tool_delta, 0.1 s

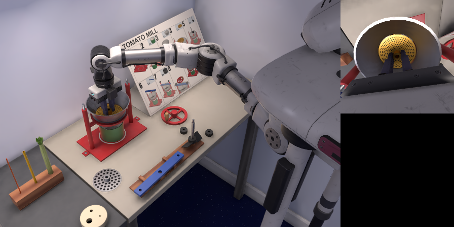R -227 847 988, 0 100 0, 68 0 73, 21. Base. Camera 1802, 0 66 75, 100 0 0

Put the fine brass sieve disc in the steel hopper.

R500500509500500500480 B500500500
